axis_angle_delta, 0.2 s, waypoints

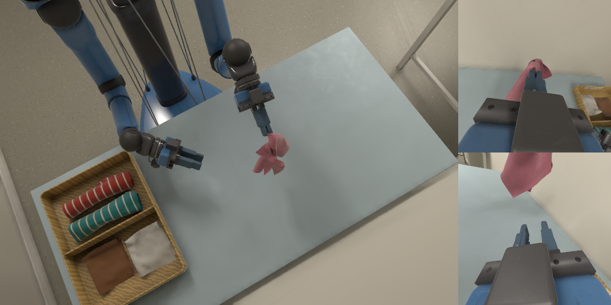R 574 -76 230, 67 69 -27, 70 -48 52, 28. L 655 119 430, 92 -11 -38, -12 -99 0, 2. Base. Camera 932 -107 1318, -29 12 -95, 49 87 -4

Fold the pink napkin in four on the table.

right position: -0.2 0.4 1.6; rotation: -0.65 -0.75 -0.11 8.9
left position: 0.1 -0.3 0.0; rotation: -0.01 0.01 -1.00 2.0; gripper: 0.0
base: 0.0 0.0 0.0
